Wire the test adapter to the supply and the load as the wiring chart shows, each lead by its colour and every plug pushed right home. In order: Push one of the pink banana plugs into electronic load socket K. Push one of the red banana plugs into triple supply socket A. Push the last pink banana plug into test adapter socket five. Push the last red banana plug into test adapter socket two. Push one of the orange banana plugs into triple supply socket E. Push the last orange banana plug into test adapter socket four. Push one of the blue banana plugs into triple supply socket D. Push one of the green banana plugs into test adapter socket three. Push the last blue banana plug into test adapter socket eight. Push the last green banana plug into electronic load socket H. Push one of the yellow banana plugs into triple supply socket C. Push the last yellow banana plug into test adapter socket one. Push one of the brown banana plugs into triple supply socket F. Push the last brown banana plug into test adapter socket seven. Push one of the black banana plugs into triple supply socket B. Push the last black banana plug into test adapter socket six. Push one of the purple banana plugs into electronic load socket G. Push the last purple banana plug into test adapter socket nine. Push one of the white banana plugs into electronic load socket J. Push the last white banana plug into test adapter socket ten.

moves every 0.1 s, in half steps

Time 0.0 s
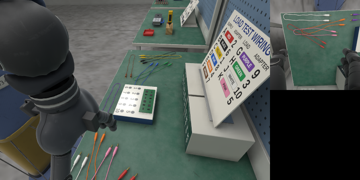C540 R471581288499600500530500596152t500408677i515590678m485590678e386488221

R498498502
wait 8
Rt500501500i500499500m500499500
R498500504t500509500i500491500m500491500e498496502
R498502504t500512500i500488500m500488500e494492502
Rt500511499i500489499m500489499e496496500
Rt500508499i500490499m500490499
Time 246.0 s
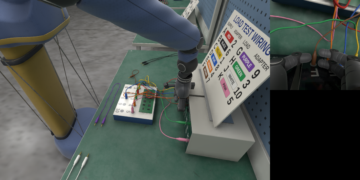C540 R549641385505599513513486598017t500479659i515519660m485519660e465496326

R482412506499502498500
R473394509e475448473
R463384517500488500500e474440476
R455390526498468501500e483438487
R453416539497442502500e500446504
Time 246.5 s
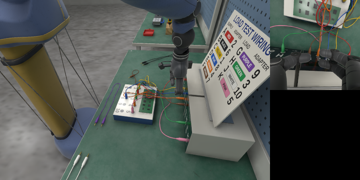C540 R541614388505599513503487599020t500478659i515520660m485520660e458481319

R453444551497420502500e519454524
R451470559495410503500e530462536
R449482563497406502500e532466539
R447492564497406502500e533470541
R443496566496408500500e534472543
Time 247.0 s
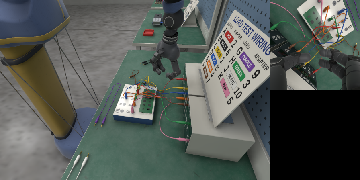C540 R528606403495599510430490570020t500478659i515520660m485520660e463470326

R443496566496408498500e534472547
R443498566497408499500e535484544
R442498564497410499500e530506536
R443498566499410498500e528510532
R442498564499408498500e530494543
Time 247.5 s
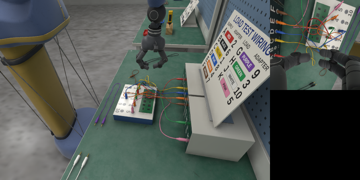C540 R512606420492600502401493492020t500478659i515520660m485520660e472466337

R445496565501408497500e530480547
R443498566501408497500e529482550
R442496564501410497500e527486547
R441498562501410497500e527488549
R442498564502408499500e524518533
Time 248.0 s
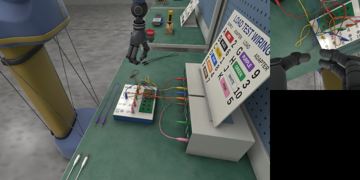C540 R498606437496600497442495418020t500478659i515520660m485520660e480460351

R444500563502408499500e522530526
R445506560503410498500e523516535
R447514559504410500500e525506546
R448524558503408501500
R456534551503412501500
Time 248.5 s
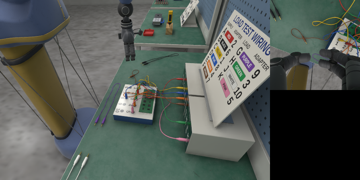C540 R484609453500600498526498403020t500478659i515520660m485520660e488464364

R461538544503420501500
R470532532503440501500e515522526
R480522521503460501500e509514516
R490508511503478501500
hold
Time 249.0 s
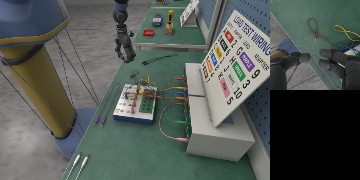C540 R477617460500600500569500428020t500478659i515520660m485520660e492469373

R497498502500500500500
hold
R500502504
R513518514500502500500
R527538526500504500500
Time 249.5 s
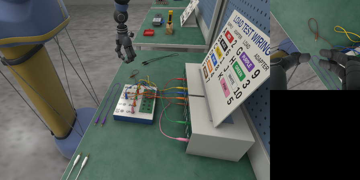C540 R478619461500600500569500427020t500478659i515520660m485520660e492471374

R542564540500506500500
R557582550499506498500
R562592554499506498500e523570563
R561590552501508497500e519576556
R541580539e504596519
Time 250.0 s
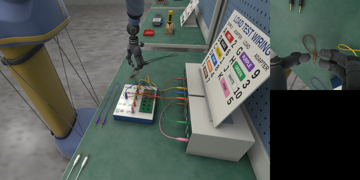C540 R493641473499600499564500423020t500478659i515520660m485520660e498488389

R518570519e496594493
R504550502e495562496
R494528497e496534493
R481510488e494514482
R469502479
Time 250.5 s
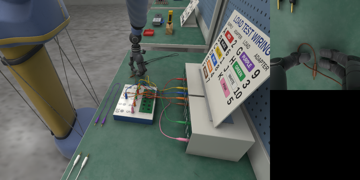C540 R494653474500600500564500423020t500478659i515520660m485520660e497502388

R463498473
R463498473
R463498473
R465498472
R466498474
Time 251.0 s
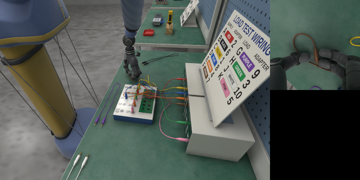C540 R485653466500600500564500423020t500478659i515520660m485520660e495503380

R469498479
R495498499
R517498518
R528498528
R528498528
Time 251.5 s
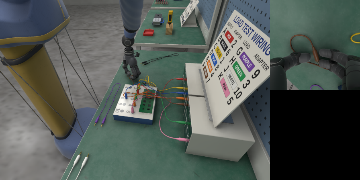C540 R485653467500600500564500423020t500478659i515520660m485521660e495503380

R516498516
hold
hold
hold
R498498504500496500500
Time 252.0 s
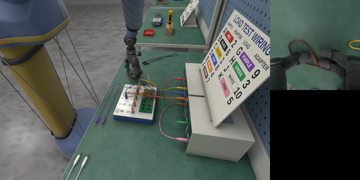C540 R487653468500600500564500423020t500478659i515520660m485521660e496503381

R498498504500490500500
R497498502499486498500
R497498502499486498500
R495496503500486500500
R497496502500486500500
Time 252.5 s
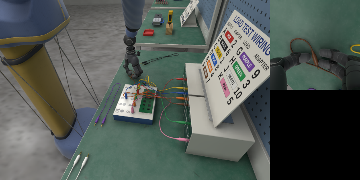C540 R487653469500600500572500431020t500478659i515520660m485521660e496502383

R497498502500486500500
R497498502500486500500
R497498502500486500500
R497498502500488500500e502490508
hold
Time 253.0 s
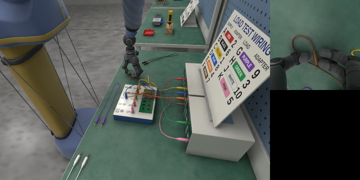C540 R486653469500600500581500441020t500478659i515520660m485521660e497500384

R499496503500498500500
R497498502
hold
hold
hold
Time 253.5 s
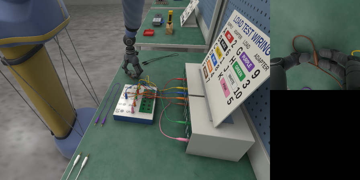C540 R486653469500600500581500442020t500478659i515520660m485521660e497500384

R499498503497494499500
R498498504497488499500
R498496504500486500500
R498496504500484500500
R497498502500484500500
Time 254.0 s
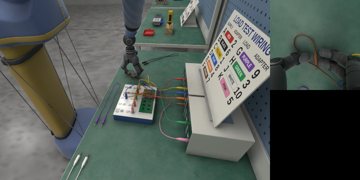C540 R486653469500600500587500450020t500478659i515520660m485521660e497499386

R496498505500486500500
R498498504500486500500
R498498504500486500500
hold
hold
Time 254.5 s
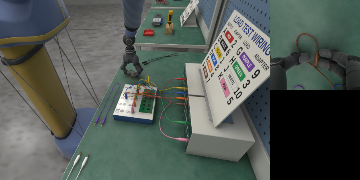C540 R486653470500600500592500461020t500478659i515520660m485521660e498498387

hold
hold
Rt500505500i500495500m500496500
Rt500506500m500495500
Ri500495500m500495500
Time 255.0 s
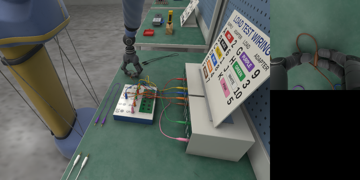C540 R486653470500600500592500461012t500482659i515516660m485517660e498498387

Rt500504500i500494500m500501500
Rt500503500i500495500m500502500
Rt500503500i500494500
Rt500504500i500494500
Rt500499500i500499500
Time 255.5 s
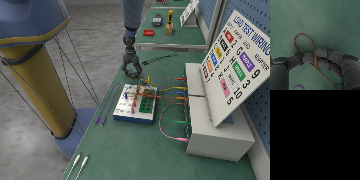C540 R486653470500600500592500461005t500486659i515510661m485519660e498498387

Rt500503497i500497497m500496498
Rt500502498i500498498m500497499
Rt500503498m500497499
Ri500498499
Ri500497499
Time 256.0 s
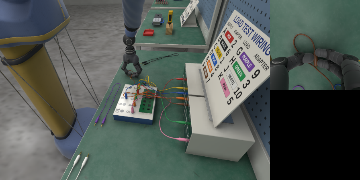C540 R486653470500600500592500461005t500486658i515509660m485517659e498498387

Rt500503498i500497498m500497499
Rt500504498
Rt500503498
Rt500501500i500499500m500499500
Rt500499500i500501500m500501500
Rt500497500i500502500m500503500
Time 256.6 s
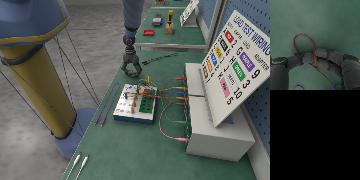C540 R486653470500600500592500461005t500486658i515510660m485517660e498498387

Rt500496500i500504500m500504500
Rt500495500i500505500m500505500
Rt500496500i500508500m500503500
Rm500499500
hold
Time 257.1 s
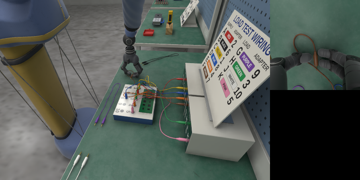C540 R486653470500600500592500461017t500480658i515518660m485522660e498498387

hold
hold
Rt500499501
hold
hold
